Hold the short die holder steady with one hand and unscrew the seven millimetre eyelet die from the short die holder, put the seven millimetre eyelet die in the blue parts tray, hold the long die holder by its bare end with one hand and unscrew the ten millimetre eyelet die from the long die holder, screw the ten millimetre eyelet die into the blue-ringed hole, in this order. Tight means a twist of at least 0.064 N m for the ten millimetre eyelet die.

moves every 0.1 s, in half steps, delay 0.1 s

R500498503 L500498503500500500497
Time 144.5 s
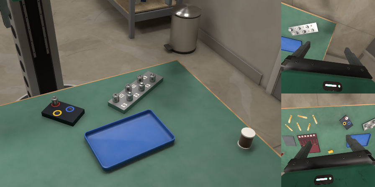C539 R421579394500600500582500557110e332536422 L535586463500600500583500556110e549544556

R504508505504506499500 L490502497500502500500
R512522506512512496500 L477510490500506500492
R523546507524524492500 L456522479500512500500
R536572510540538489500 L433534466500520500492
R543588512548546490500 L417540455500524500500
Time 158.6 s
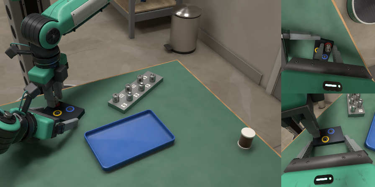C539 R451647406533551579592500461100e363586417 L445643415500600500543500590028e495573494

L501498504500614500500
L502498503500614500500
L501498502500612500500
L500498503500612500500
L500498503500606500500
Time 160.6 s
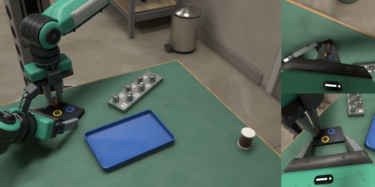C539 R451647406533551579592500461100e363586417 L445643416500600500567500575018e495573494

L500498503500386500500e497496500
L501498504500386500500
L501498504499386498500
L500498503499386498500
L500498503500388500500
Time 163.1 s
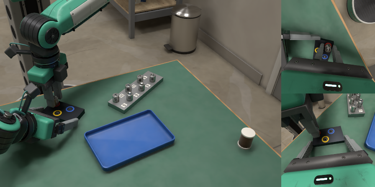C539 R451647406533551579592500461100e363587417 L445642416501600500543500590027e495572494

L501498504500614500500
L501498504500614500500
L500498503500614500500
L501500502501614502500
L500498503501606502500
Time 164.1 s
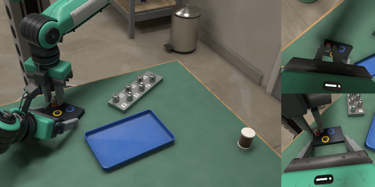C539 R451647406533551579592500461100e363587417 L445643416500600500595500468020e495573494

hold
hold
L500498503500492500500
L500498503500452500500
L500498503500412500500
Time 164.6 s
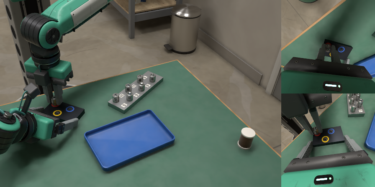C539 R451647406533551579592500461100e363587417 L445643416500600500598500482018e495573494

L500498503499392498500
L500498503499386498500
L500498503499386498500
L500498503499386498500
L501498504499386498500
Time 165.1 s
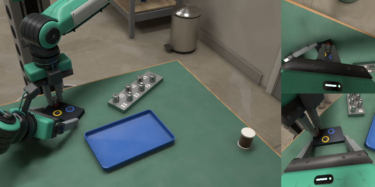C539 R451647406533551579592500461100e363587417 L445643416500600500567500575018e495573494

L502498503500386500500
L502498503500386500500e496496498
L501498504499386498500
L500498503499386498500
L500498503500386500500
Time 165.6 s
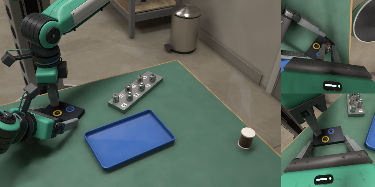C539 R451647406533551579592500461100e363586417 L445642416500600500469500595018e495572494

L500498503500386500500
L500498503500394500500
L500498503500432500500
hold
hold
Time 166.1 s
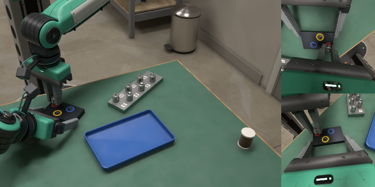C539 R451647406533551579592500461100e363586417 L445642416500600500414500551018e495571494

hold
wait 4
L500498503500500500510
L500498503500500500509
hold
hold
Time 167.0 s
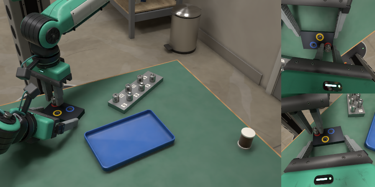C539 R451647406533551579592500461100e363586417 L445642416500600500414500551027e495571494

L500498503500524500500
L500498503500568500500
L500498503500602500500
L501498502500612500500
L501498502500614500500
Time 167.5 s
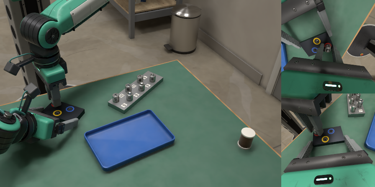C539 R451647406533551579592500461100e363586417 L445642415500600500461500592027e494572494

L500498503500614500500
L501498504500614500500
L501498504501614502500
L500498503501614502500
L500498503500612500500
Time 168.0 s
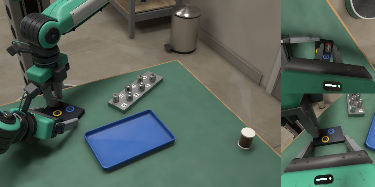C539 R451647406533551579592500461100e363586417 L445642415500600500561500579027e494573494

L500498503500614500500
L502498503500614500500
L501498502500614500500
L500498503500614500500
L500498503500588500500
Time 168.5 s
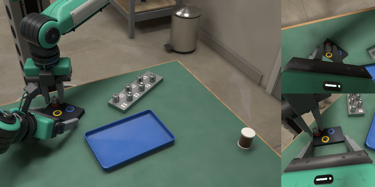C539 R451647406533551579592500461100e363586417 L445642415500600500600500497027e495573494

L501498504500544500500
hold
hold
L501498502500498500473
hold
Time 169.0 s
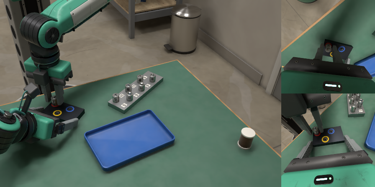C539 R451647406533551579592500461100e363586417 L445642416500600500595500468025e495573494

hold
hold
L500498503500476500500
L500498503500430500500
L500498503500398500500
L500498503500388500500
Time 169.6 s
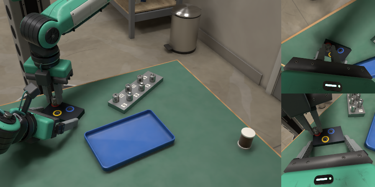C539 R451647406533551579592500461100e363586417 L445642416500600500600500501018e495573494

L500498503500386500500
L500498503500386500500
L500498503499386498500
L500498503499386498500
L500498503500388500500
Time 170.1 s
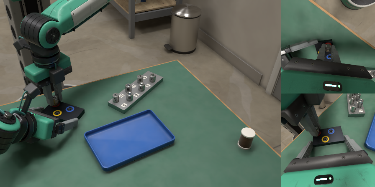C539 R451647406533551579592500462100e363586417 L445642416500600500549500587018e495573494

L500498503500388500500
L500498503499386498500
L500498503500386500500e496496498
L500498503500386500500
L500498503499386498500
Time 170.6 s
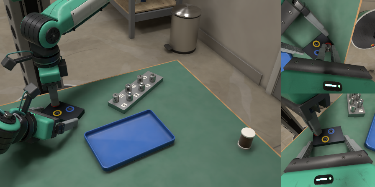C539 R451647406533551579592500462100e363587417 L445642416500600500450500586018e495571494

L500498503500412500500
L500498503500456500500
hold
hold
L500498503500500500510
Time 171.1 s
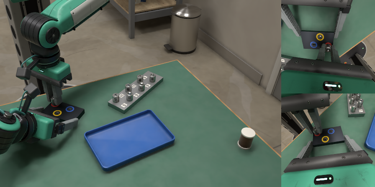C539 R451647406533551579592500462100e363587417 L445642416500600500414500551018e495571494

hold
hold
hold
L501498502500508500500
L501498502500546500500
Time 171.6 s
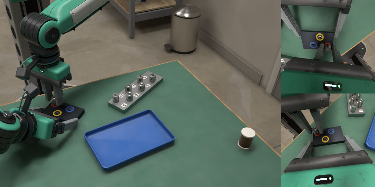C539 R451647406533551579592500462100e363587417 L445642415500600500414500551028e494571494

L500498503500588500500
L501498504500610500500
L501498504500614500500
L502498503500614500500
L501498502500614500500
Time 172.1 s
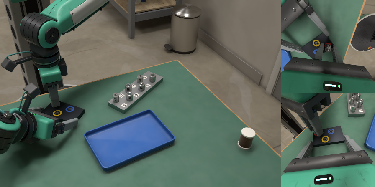C539 R451647406533551579592500462100e363587417 L445642416500600500471500596028e495572494

L500498503501612502500
L500498503501612502500
L500498503498614501500
L501498502498614501500
L502498503500614500500
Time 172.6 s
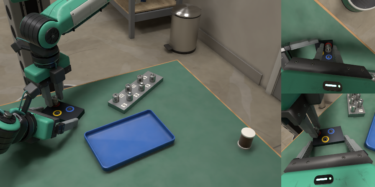C539 R451647406533551579592500461100e363587417 L445642415500600500569500573028e495573494

L500498503500614500500
L500498503500614500500
L500498503500606500500
L501498504500566500500
hold
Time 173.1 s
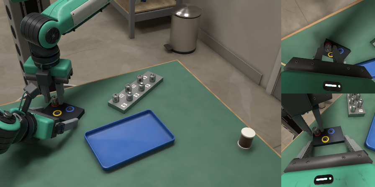C539 R451647406533551579592500461100e363587417 L445642415500600500596500473028e495573494

L501498502500504500500
L501498502500500500472
hold
hold
hold
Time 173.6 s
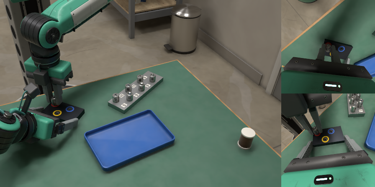C539 R451647406533551579592500461100e363587417 L445642415500600500595500468018e495573494

L500498503500492500500
L500498503500454500500
L500498503500412500500
L500498503500390500500
L500498503500386500500
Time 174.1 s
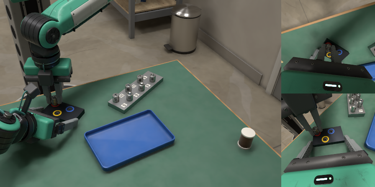C539 R451647406533551579592500462100e363587417 L445642415500600500598500521018e495573494

L500498503500386500500
L500498503500388500500
L500498503500386500500
L500498503500386500500
L500498503502386499500
